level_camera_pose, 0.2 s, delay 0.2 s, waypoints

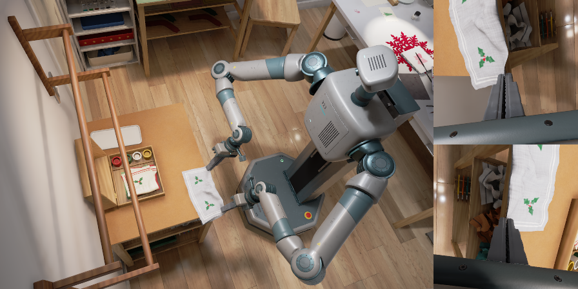R 147 1426 623, -46 84 -27, -80 -53 -28, 2. L 217 1426 419, -53 84 -8, 80 53 28, 2. Base. Camera 1448, 11 88 46, 99 -13 0
R537857406454584473420447472002 L554857355447584492580553528002 B500500500

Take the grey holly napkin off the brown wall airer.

R537857406454584473420447472000 L555857355447585492580553528000
